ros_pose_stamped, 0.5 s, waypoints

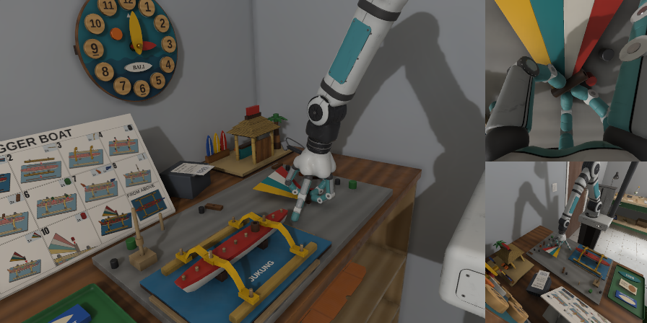R 532 -101 29, 22 -5 -97, -82 -56 -16, 17, tips 0 -15 132, 110 -36 132, 9 13 135, -10 16 133, -110 -36 132. Base. Camera 119 589 432, 64 -69 -35, -75 -66 -6
pose: {position: {x: 0.5319, y: -0.1012, z: 0.0286}, orientation: {x: -0.875, y: 0.470, z: -0.110, w: 0.032}}
gripper: {position: 0.0166}
thumb: {thumb_x: 0.0000, thumb_y: -0.0145, thumb_z: 0.1316}
index: {index_x: 0.1103, index_y: -0.0359, index_z: 0.1316}
middle: {middle_x: 0.0087, middle_y: 0.0131, middle_z: 0.1346}
ring: {ring_x: -0.0102, ring_y: 0.0156, ring_z: 0.1327}
little: {little_x: -0.1102, little_y: -0.0355, little_z: 0.1317}
base: {forward: 0.0000, left: 0.0000, turn_left: 0.000}

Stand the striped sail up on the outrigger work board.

pose: {position: {x: 0.5310, y: -0.1017, z: 0.0267}, orientation: {x: -0.878, y: 0.466, z: -0.107, w: 0.036}}
gripper: {position: 0.0000}
thumb: {thumb_x: 0.0000, thumb_y: -0.0115, thumb_z: 0.1292}
index: {index_x: 0.1034, index_y: -0.0335, index_z: 0.1374}
middle: {middle_x: 0.0045, middle_y: 0.0060, middle_z: 0.1297}
ring: {ring_x: -0.0072, ring_y: 0.0098, ring_z: 0.1297}
little: {little_x: -0.1038, little_y: -0.0338, little_z: 0.1371}
base: {forward: -0.0004, left: -0.0004, turn_left: 0.000}
